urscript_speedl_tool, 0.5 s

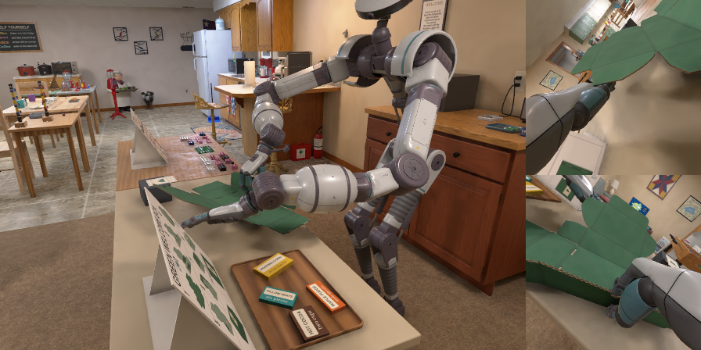R -52 565 1328, 0 100 -1, -83 -1 -56, 0, tips 21 42 152, 33 57 153, 6 62 153. L -155 566 903, -30 92 -24, 88 17 -44, 35, tips 72 -128 91, 37 -177 120, 7 -190 126. Base. Camera 586, -1 35 94, 100 2 0

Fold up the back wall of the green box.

speedl(in_tool([0.000, 0.000, 0.000, 0.00, 0.00, 0.00]), a=5) # right
rq_move(255) # right
set_thumb([0.000, 0.000, 0.000]) # right
set_index([0.000, 0.000, 0.000]) # right
set_middle([0.000, 0.000, 0.000]) # right
speedl(in_tool([0.026, -0.007, -0.085, 0.11, 0.43, 0.27]), a=5) # left
rq_move(180) # left
set_thumb([0.002, 0.000, 0.000]) # left
set_index([0.000, 0.000, 0.000]) # left
set_middle([0.000, 0.000, 0.000]) # left
set_base([0.000, 0.000, 0.000])
